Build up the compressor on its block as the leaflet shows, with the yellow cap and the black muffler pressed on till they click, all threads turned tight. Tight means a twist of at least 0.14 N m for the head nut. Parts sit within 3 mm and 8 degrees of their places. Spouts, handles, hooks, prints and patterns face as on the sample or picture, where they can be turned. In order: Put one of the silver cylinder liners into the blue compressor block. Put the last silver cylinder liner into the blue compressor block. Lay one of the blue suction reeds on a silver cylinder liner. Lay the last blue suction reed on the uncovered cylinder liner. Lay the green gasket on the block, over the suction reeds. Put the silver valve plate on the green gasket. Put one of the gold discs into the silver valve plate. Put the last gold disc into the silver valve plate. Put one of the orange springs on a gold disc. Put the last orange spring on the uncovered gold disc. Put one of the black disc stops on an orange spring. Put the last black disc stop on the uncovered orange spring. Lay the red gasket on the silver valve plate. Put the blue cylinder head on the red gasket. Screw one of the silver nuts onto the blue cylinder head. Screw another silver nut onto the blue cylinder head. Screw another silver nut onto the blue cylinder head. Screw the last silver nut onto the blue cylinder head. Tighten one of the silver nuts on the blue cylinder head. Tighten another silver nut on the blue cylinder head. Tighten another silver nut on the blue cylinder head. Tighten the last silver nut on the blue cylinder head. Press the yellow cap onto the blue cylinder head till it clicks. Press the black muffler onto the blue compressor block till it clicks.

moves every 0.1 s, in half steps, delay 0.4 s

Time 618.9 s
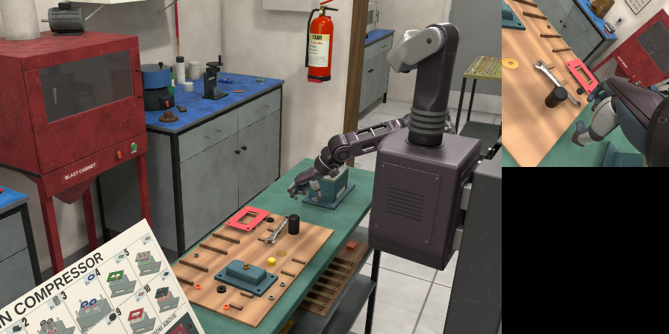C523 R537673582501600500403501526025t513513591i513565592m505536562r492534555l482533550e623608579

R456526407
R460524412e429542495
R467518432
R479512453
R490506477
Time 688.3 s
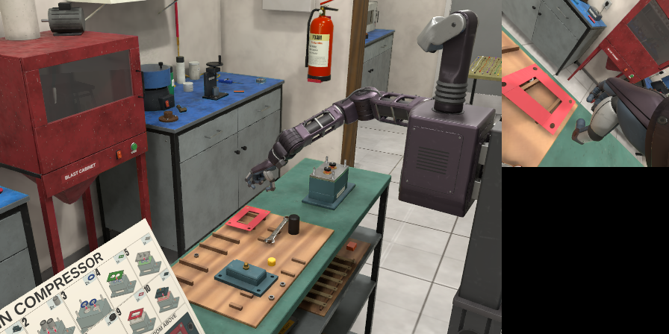C523 R502675606501600499409501542021t513516590i514563592m506536562r492533556l482533550e583607618

R487504489500504502500
hold
hold
hold
hold
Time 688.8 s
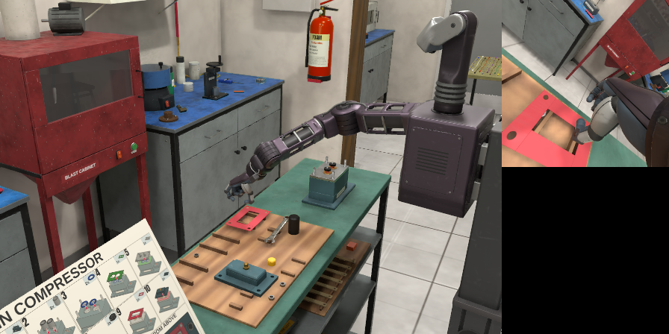C523 R490680598501600499413501550021t513516590i514563592m506536562r492533556l482533550e571613606

R500498500
R502498500
hold
hold
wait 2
R500500498
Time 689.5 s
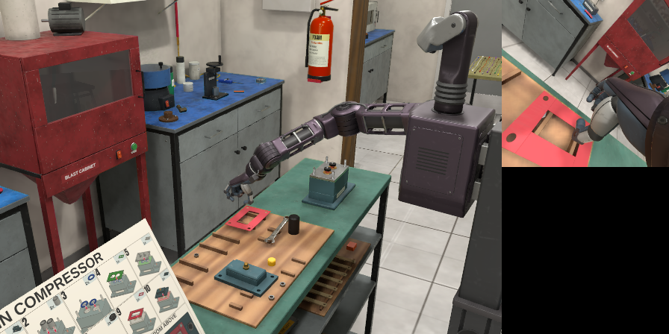C523 R490680599501600499413501550021t513516590i514563592m506536562r492533556l482533550e571613606

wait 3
R502518494500498500500
R503536492500494500500
R503544492
R502538494
R500530496
R500524496e495510488
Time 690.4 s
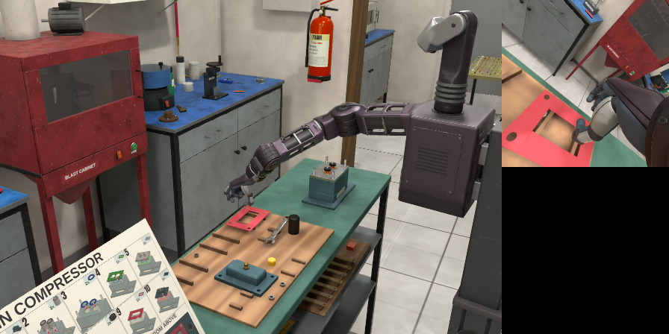C523 R490683598501600499412501548021t513516590i514563592m506536562r492533556l482533550e571615605

R500514498
hold
hold
Rt501505500i501495500
hold
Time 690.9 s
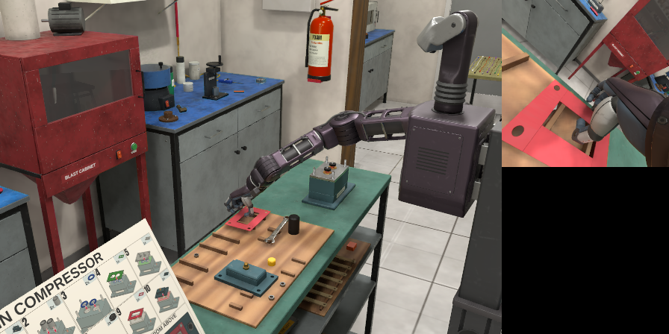C523 R490691598501600499412501547021t513516590i514563592m506536562r492533556l482533550e571619603

Ri500495500
Ri500495500
Rt500501500i500495500
Rt500502500i501495500
Rt500503500
